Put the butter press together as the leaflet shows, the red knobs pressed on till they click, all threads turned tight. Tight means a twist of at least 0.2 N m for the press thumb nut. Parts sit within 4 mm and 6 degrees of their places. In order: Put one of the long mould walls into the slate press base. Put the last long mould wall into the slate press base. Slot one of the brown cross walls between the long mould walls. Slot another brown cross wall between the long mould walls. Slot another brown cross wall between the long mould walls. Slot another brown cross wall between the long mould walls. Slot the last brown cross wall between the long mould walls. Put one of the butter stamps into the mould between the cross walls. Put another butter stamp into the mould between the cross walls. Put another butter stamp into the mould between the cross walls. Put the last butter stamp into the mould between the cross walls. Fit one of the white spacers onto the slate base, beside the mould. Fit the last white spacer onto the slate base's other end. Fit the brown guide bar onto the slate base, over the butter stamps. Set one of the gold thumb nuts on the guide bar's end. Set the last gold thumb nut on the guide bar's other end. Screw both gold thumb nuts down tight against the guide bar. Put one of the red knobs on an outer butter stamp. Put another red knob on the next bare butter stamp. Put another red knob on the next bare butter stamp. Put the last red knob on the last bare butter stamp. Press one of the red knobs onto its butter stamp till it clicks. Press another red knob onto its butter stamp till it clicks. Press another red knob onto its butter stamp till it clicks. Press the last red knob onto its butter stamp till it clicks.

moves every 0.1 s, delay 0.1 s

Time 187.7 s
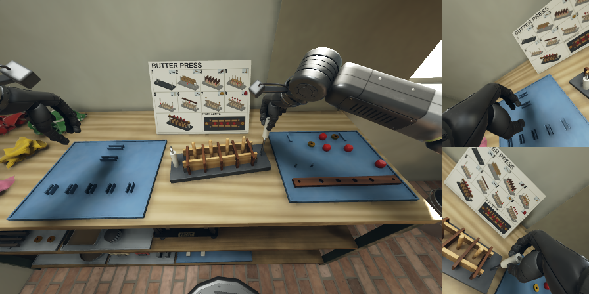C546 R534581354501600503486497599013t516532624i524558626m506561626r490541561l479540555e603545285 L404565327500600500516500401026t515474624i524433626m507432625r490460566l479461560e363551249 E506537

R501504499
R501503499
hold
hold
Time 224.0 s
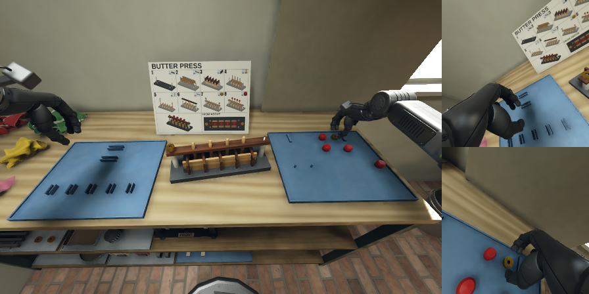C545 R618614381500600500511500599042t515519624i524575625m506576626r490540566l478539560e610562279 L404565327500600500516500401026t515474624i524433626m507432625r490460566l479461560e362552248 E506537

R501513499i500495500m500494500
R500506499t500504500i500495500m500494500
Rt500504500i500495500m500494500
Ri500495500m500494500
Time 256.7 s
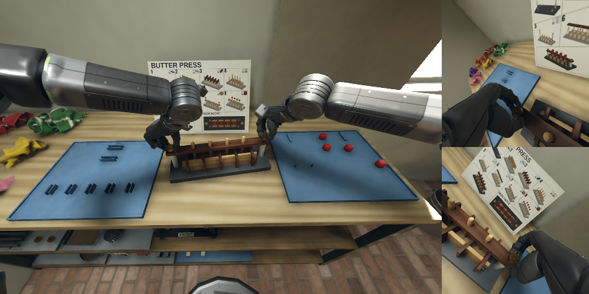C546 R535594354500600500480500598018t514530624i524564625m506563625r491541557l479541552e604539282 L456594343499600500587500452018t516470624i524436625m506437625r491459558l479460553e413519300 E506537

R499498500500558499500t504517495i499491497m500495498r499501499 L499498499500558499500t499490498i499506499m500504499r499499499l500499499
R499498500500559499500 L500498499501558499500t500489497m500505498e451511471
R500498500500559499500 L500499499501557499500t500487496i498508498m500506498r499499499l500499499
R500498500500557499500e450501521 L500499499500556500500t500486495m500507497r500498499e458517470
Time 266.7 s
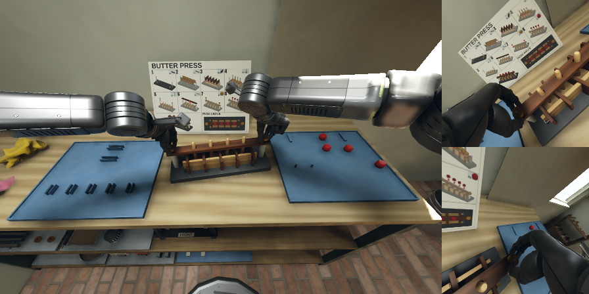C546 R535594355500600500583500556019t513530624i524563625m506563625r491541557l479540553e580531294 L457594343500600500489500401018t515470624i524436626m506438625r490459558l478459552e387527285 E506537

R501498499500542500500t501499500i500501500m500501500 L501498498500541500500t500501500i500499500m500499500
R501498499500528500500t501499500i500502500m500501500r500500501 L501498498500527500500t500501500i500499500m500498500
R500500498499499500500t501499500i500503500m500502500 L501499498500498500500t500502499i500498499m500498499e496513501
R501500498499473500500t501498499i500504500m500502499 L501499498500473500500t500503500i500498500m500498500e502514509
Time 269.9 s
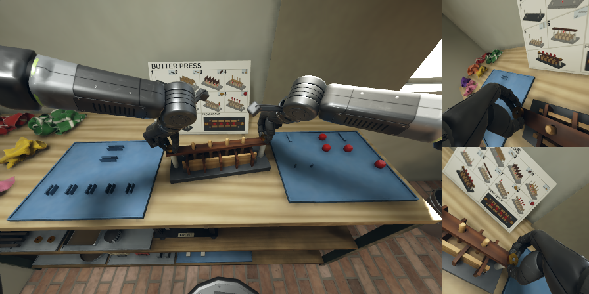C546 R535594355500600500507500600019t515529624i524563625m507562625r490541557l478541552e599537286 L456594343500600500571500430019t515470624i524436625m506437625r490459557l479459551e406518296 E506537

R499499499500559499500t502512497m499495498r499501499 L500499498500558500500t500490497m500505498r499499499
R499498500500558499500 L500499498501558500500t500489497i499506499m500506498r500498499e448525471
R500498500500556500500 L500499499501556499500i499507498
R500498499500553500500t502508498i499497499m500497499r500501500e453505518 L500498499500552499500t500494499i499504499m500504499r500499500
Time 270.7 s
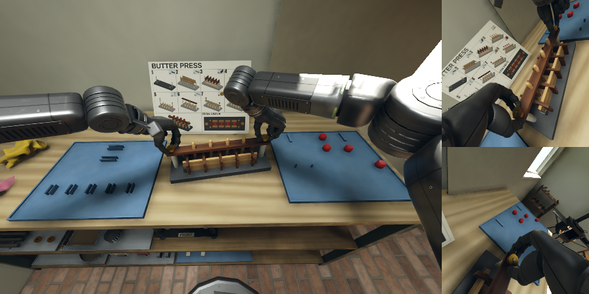C545 R535594355500600500599500512022t514527624i524564625m506564625r491542556l478542551e567535299 L457594343500600500445500417022t516472624i524434626m506435626r490458556l478458551e380532278 E506537

R501499499500473500500t501498500i500503500m500502500r499500500 L500499499500473500500t500502500i500497500m500498500e503513509
R502499498500459501500m500501499 L502498498500459500500
R501499498499453501500i500502500m500502500 L502498499500452500500
R500500498499448500500i500502500m500502500r500499502l500499501 L501499500500447501500t500501500m500499500r500500503l501502502
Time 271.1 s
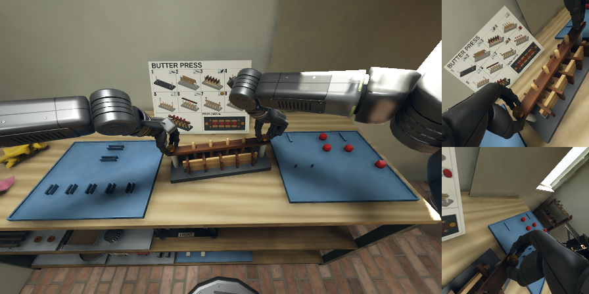C546 R535594355500600500582500558027t515525624i524567625m506566625r490542556l478542551e578531295 L457594343501600500491500400026t516473624i524431626m506433626r490458556l478458551e383533284 E506537

R501499499500444500500r500499506l501498505 L501499500500443501500r500501503l500502505
R501499500500443501500m500501500r500499505l500499504e548504478 L501499500500442501500r500501507l500501504e547488535
R501499499500441501500l500499503 L500499499500440501500l500501503
R501498499500443501500r500500502l501498503 L500499499500442501500l500500502e547493527
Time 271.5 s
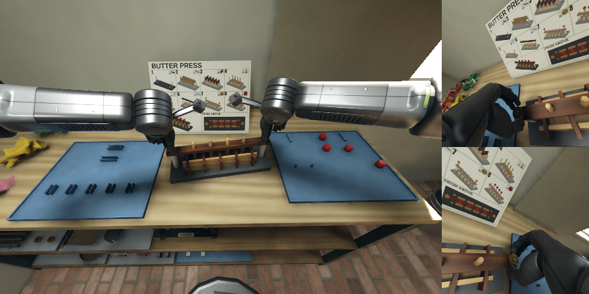C545 R535594355501600499525501597028t515525624i524568625m506568625r490541561l478540555e592532289 L457594343501600500557500418027t515474624i524431626m506432626r490459561l478460555e395530294 E506537

R501499499500449501500r500500502 L501499499499449501500r500500502e543491520
R500499500500455502500r500500502l501499502 L500499499499455501500r500500502l501500502e538486513
R500499500500458502500t500505500i500495500m500495500r500500503l500501502 L499499499499457501500t500495500i500506500m501506500r500500502l501500503e536485509
R500497500501459501500l500501502 L499498499500458501500e533485506
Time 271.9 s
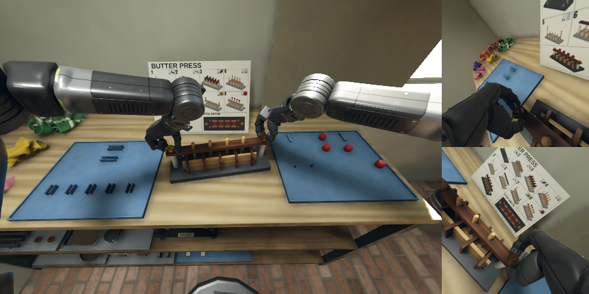C545 R534594355501600500450501587027t515526624i524567626m506567625r490541564l479538558e605538282 L456594343500600500598500483026t515474624i524432626m506433626r490459565l479461558e415524303 E506537

R500500499500460501500t500505500i500494500m500495500e502528504 L500499499500460500500t499500500i500506500m500506500l500500501
R499498499500477501500t500505500i500499500m500500499 L500498500500477500500t500501500i500506500
R499500499500507501500t500504499i499497499m500498499 L499499499499508500500t501495499i499503499m500504498
R499499499500532500500t501510497i499496498m500496498r500500498l500501498 L500498498500532500500t501489497i499504498m500506497r500500498l500500498
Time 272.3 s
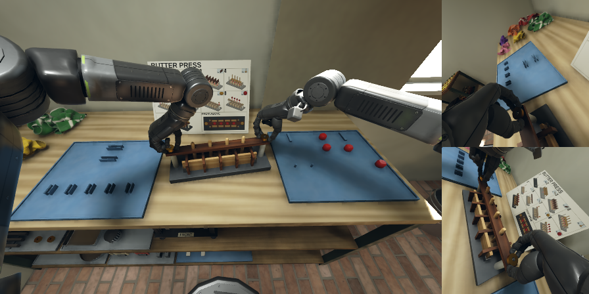C546 R534594354500600500424500565022t515528625i524564626m506564625r490541566l479539559e606545282 L456594343499600500599501517021t514473625i524438626m506436626r490459566l479461559e421523304 E506537

R499498498500542500500t501511497i499495499m500495499r500500497l501500497 L500498498501543499500t501485496i499506497m500507496r500500497l501500497
R499498499501543500500t502509498l501500497 L500499499500544500500m499507497
R499498499500545499500t502510497m500495498r500500497l501501497e483482509 L500498499500546500500t498488497r500500497l501499497
R500499499500550499500t503512497i499494498m500494498r500500497l501500498 L500498499500550500500r500500497
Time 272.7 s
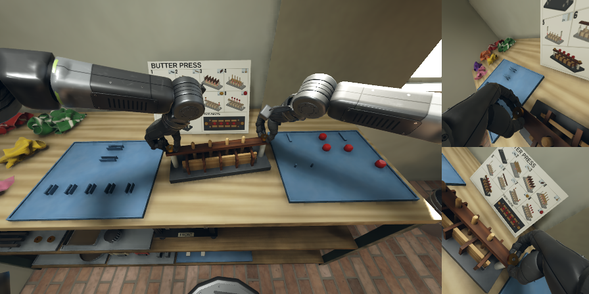C546 R534594354500600500479500598020t514529624i524564626m506564625r490541562l479539556e603536283 L456594343500600500588500453018t516471624i524438625m506437625r490460562l479460556e411521300 E506537

R500499500500556499500l500500498e463485521 L500498498500556500500l500500498e456500476
R499498500500559499500r500500497l500500498 L499498498500560500500r500500497l500500498
R500498500500559499500l500500498e451493524 L500498498501559499500e450514469
R500498500500557499500t503513496r500501497l500501498 L500498498501557499500r500499497l500499498
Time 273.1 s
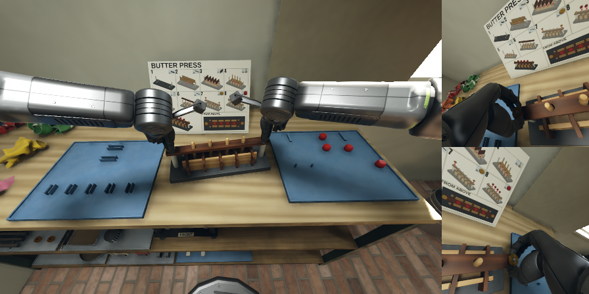C546 R535594355499600500555500584019t514529624i524563625m506563625r490540559l479540553e587532291 L457594343500600499529499404018t516471624i524438625m506437625r490460559l479460553e393523289 E506537

R500498499500556499500 L500498498501556500500e460517469
R500498499500550499500 L500498498501550500500
R500498499500544500500i499496499r500501499l500501499e461507512 L500498498500545500500t498489497r499499499l500499499
R501498499500540500500 L500498499500540499500
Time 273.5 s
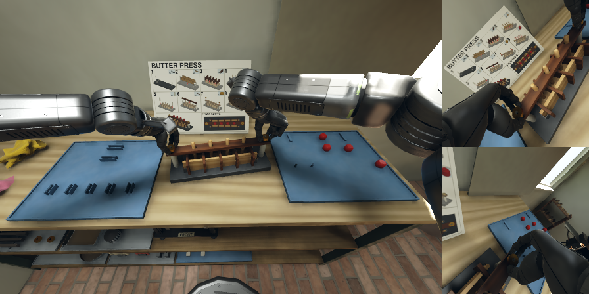C546 R535594354500600500596500527019t513529624i524563625m506563625r490541557l478541552e571534298 L457594343499600499459499409018t517470624i524437625m505437626r490459557l478459552e381529279 E506537

R501498499500527500500e475502505 L500498499501528499500
R501498499499513500500t504513497r499501499 Lt496489497m501507497r500499499l500500499
hold
R501498499
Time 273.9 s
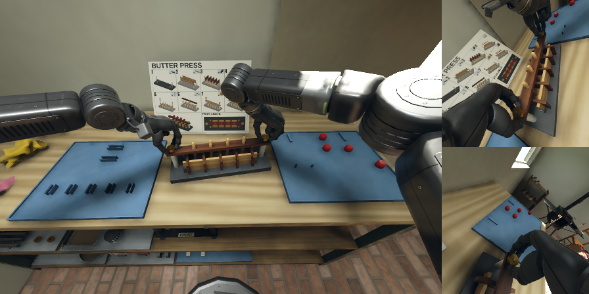C546 R535594355500600500600500503019t514529624i524563625m506564625r490543556l478541551e565535299 L457594343500600500439500421019t517471624i524437625m506437625r490458556l478458551e379532278 E506537

hold
Rt503508498i499497499m500496498 Lt497493498i499504499m500504499
Rt500501500i500499500m500499500 Lt499499500i500501500m500501500
Rt500499500i500501500m500501500 Lt500501500i500499500m500499500
Rt500499500i500502500m500502500 Lt500502500i500499500m500499500
Rt500498500i500502500m500502500 Lt500502500i500498500m500498500
Rt500498500i500503500m500502500 Lt500502500i500498500m500498500
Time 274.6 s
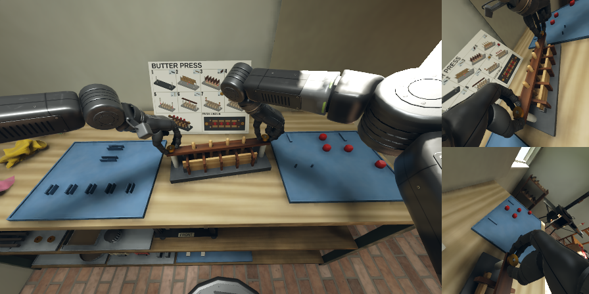C546 R535594355500600500600500503023t513527624i524565625m506566626r490543556l478541551e565535299 L457594343500600500439500421023t517473625i525435626m507435626r490457556l478458551e379532278 E506537

Rt501495500i500506500m500505500r500499502l500499502 Lt499505500i500494500m500493499r500501502l501501502
Rr501497503l501497503 Li499495500m500494499r500501504l500501503
Rr500498506l501498505 Lt499503500r500503505l501502506
Rt501499500r500499504l500499503 Lt499501500m500499500r500501506l500501504
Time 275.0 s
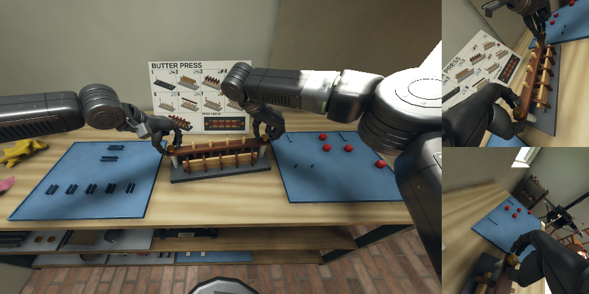C546 R535594355500600500600500503033t514523624i524571625m506571626r490540560l479539554e565535299 L457594343500600500438500421034t516477625i524429626m507428625r490459560l478460554e379532278 E506537

Rr500500503l500500502
Rr500500502l500500502 Lr500499503l500500502
R501499499500494500500r500500502 L501498499500494500500r500500502
R501499499500479500500r500500502l501500502 L501499498500480500500r500500502e501509505
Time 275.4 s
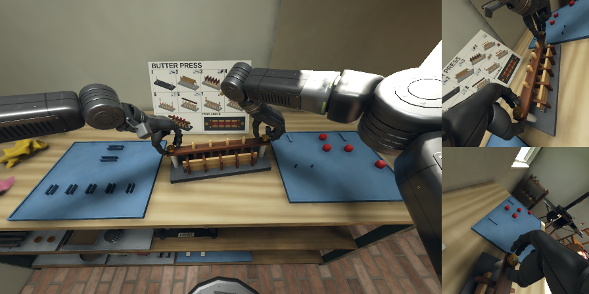C546 R535594355500600500600500506034t515522624i524571625m506571626r490540563l478539557e565535299 L457594343500600500441500419034t515478625i524429626m507428625r490459564l478461558e379532278 E506537

R501499499501466500500r500500502l501500502 L501499498500467500500l501500502e504515511
R502499499500458501500r500500502 L501499499500458500500
R501498499500453501500 L502498500500453500500
R501498499500451501500e540494485 L502498500500450501500
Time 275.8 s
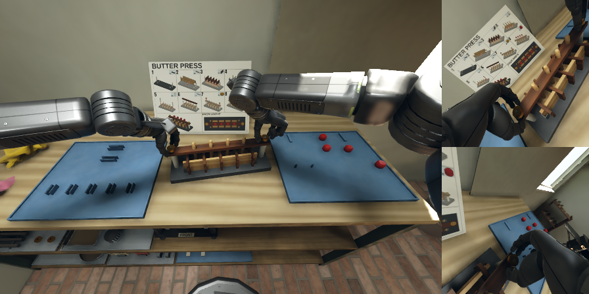C545 R535594355500600500582500558034t515522624i524571625m506571626r490540566l479539559e578531295 L457594343501600500491500400034t515478625i524429626m507428625r490459566l479461559e383534284 E506537

R501499498500450500500 L501499499500449501500
R501499499500450500500 L501498499500449501500
R500499499500450501500e540506480 L501499499500449501500e544486528
R501499499500450501500 L501499499500449501500
